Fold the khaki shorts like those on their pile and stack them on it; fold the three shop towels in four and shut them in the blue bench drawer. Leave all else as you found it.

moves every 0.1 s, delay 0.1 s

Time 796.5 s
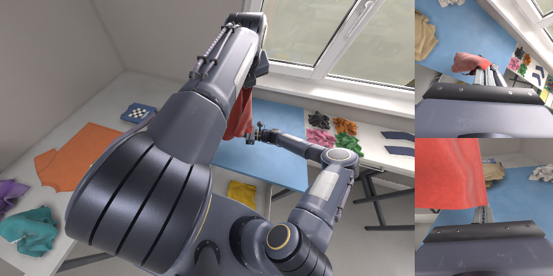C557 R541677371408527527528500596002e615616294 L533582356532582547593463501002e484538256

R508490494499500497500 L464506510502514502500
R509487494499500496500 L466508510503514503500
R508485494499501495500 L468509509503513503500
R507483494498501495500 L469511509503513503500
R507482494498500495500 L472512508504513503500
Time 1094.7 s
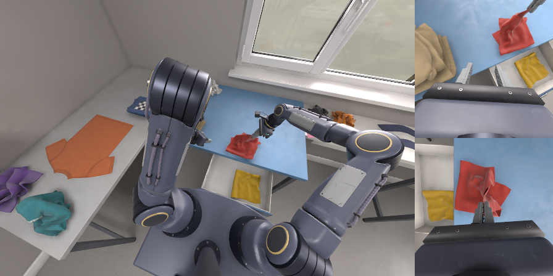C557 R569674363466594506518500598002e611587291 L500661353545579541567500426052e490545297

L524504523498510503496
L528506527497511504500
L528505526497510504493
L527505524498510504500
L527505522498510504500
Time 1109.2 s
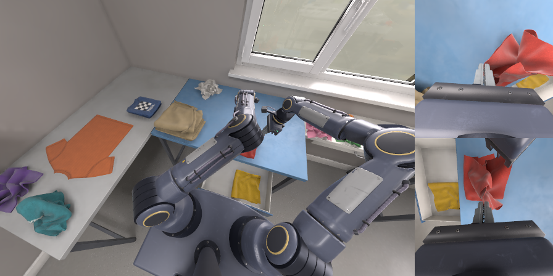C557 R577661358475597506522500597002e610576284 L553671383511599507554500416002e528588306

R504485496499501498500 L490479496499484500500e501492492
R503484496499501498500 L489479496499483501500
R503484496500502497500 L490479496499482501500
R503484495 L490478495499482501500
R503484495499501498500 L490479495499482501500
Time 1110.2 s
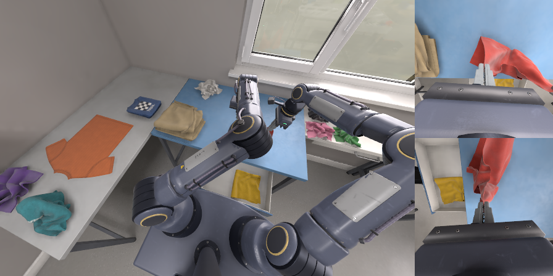C557 R582644355483598505526500596002e607566277 L544649379503600509594500467002e529579297

R500485498 L494482495499484500500
R499486497500501499500 L494482495498484501500
R499485497500501498500 L495482495498484501500
R499485497 L495483495499484500500
R500485497499500498500 L494483495499484500500e500498498
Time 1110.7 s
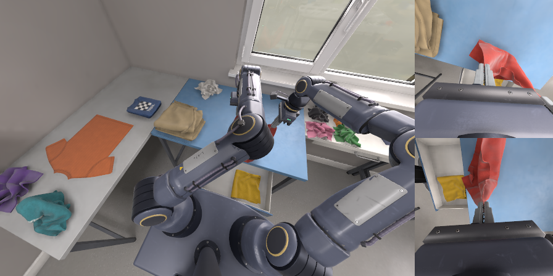C557 R582637354486599504528500596002e605563276 L542640377500600507600500496002e528576295

R500485497 L495483494498484500500e500499499
R500485497500501499500 L496483494498484499500e499498500
R499486497500501499500 L495484495499484499500
R499485497 L495484495499484500500
R499485497499501498500 L495484494498484500500
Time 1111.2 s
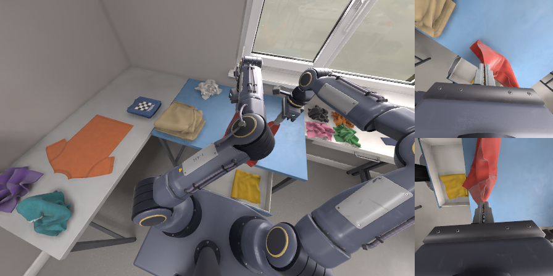C557 R582630353487599504528500596002e604560274 L540632374499600504597500526002e527575294

R500485497 L495484494498484499500
R499486497500501498500 L495484494499485499500
R499486497 L495484494499484499500
R499486497500500498500 L495484494498484499500
R500486497499500498500 L495485494498484499500e498499501
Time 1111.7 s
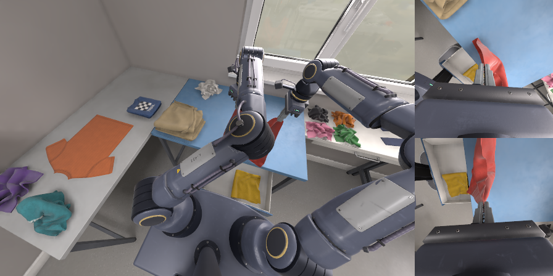C557 R583622351491599504529499596002e601558272 L538623371499600500585500553002e525571294

R500486497499501498500 L494485494499484499500
R500486496499501498500 L494485494499484499500
R499486496 L494484493499484499500
R499486496500500498500 L495485494499484499500
R500486496500501497500 L495486493498484498500
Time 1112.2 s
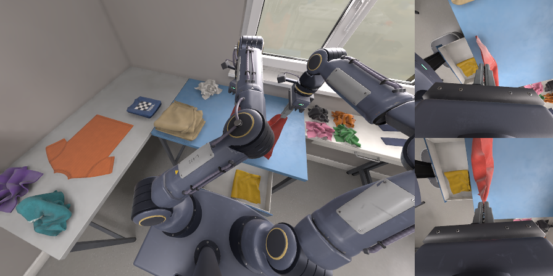C557 R583615350494600502530500595002e600556271 L536615368501600499565500576002e524569292

R500487496499501497500 L494485494499484498500
R499487496 L494485493499483498500
R499487496499500498500 L495486493499484498500
R499487496499501497500 L494486493499484498500e493490497
R499487496499501497500 L494487493499485498500e493490496
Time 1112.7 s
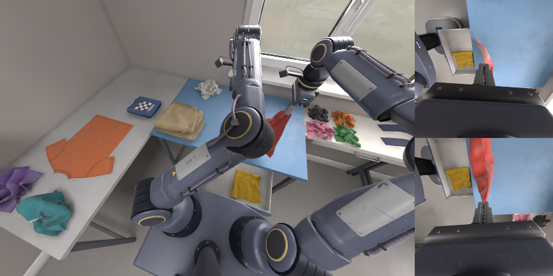C557 R583609348498600501531500595002e598554270 L534609365505600498542500591002e522566291

R499491497 L496492495499491499500
L498497498500497500500
hold
L499500499500500500500
hold
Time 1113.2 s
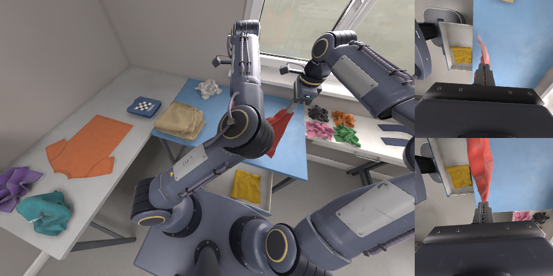C557 R584606348500600500532500595002e597553270 L533606364507600498532500595002e520563289

hold
hold
R498500499
hold
hold
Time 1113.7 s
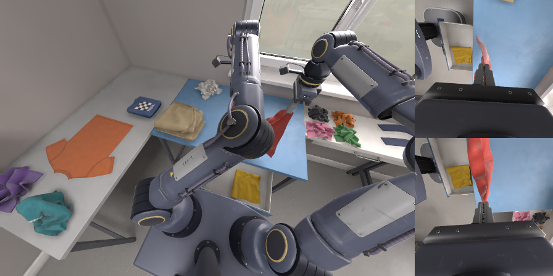C557 R583607348500600500531500595002e597553270 L533606364507600497532500595002e521563289

hold
hold
hold
hold
hold
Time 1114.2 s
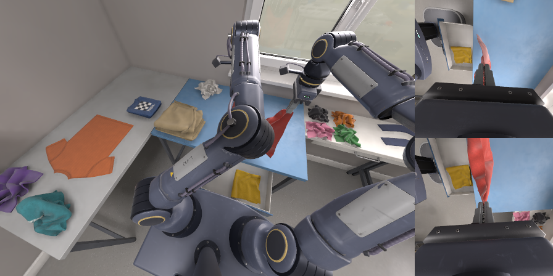C557 R583607348500600500531500595002e597553270 L533606364507600497532500595002e521563289

hold
hold
hold
hold
hold
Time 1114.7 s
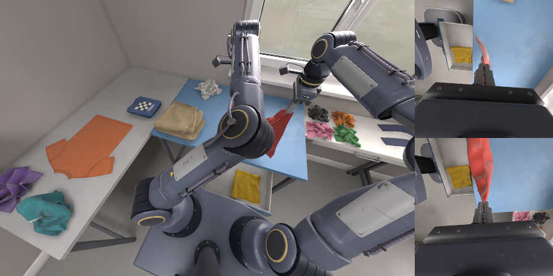C557 R583607348500600500531500595002e597553270 L533606364507600497532500595002e521563289

hold
Le492492501
Le483483501
Le479481502
Le478482503
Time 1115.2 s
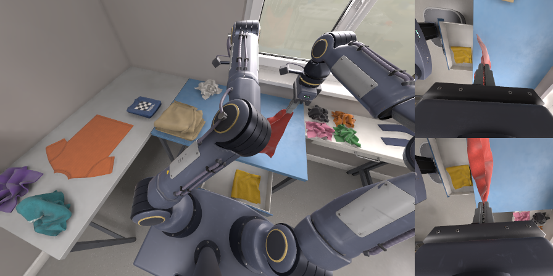C557 R583606348499600500531500595002e597553270 L533606364507600497532501595002e515557289

Le478483505
Le478484506
Le477486507
Le477488509
Le477490510
